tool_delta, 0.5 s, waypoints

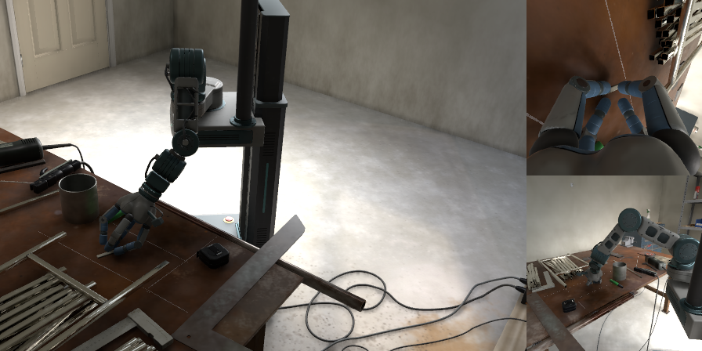R -339 975 1258, -54 75 -39, -84 -47 27, 25, tips 0 -22 158, 22 0 157, 0 22 157, -22 0 157. Camera 1002, 3 50 86, 100 -7 0

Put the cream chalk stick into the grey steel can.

R498497504499501500475t500514495i480500493m500481493r520500492
